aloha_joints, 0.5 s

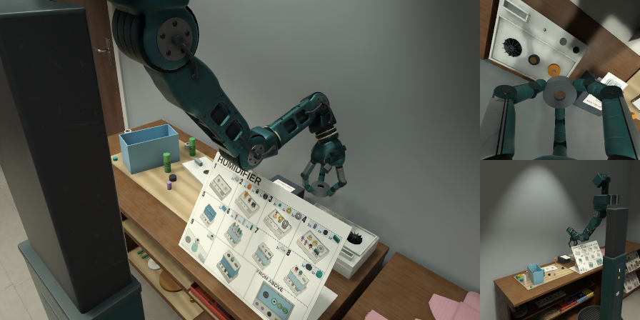R joints 5 31 75 -40 -100 -103, 541 -108 166, 0 1 -100, 3 100 1, 50, tips 0 -33 152, 29 16 152, -29 17 152. Torso joints 781. Base. Camera -245 -473 752, 64 56 -52, 68 -73 5
[0.086, 0.535, 1.315, -0.699, -1.750, -1.797, 0.34, 0.000, -0.033, 0.152, 0.029, 0.016, 0.152, -0.029, 0.017, 0.152, 0.781, 0.000, 0.000, 0.000]

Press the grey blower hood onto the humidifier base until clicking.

[0.339, 0.559, 1.119, -0.606, -1.329, -2.056, 0.24, 0.000, -0.020, 0.147, 0.010, 0.006, 0.145, -0.011, 0.006, 0.144, 0.781, 0.000, 0.000, 0.000]
